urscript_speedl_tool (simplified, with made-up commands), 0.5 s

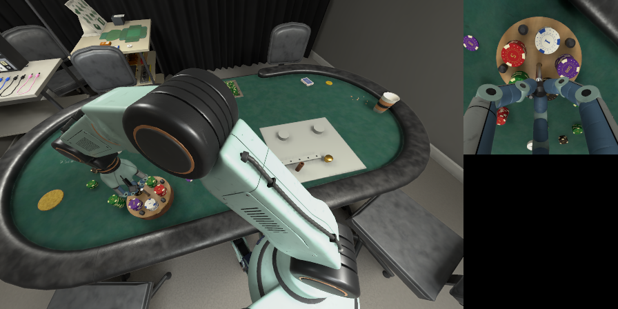R -350 537 223, 1 100 -2, -94 0 -34, 10, tips 0 -14 145, 11 6 145, -11 6 145. Base. Camera 1477, 0 83 56, 100 0 0

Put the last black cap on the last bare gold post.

speedl(in_tool([-0.013, 0.130, 0.069, 0.00, 0.00, 0.06]), a=5)
rq_move(226)
set_thumb([0.000, 0.000, 0.000])
set_index([0.000, 0.000, 0.000])
set_middle([0.000, 0.000, 0.000])
set_base([0.000, 0.000, 0.000])
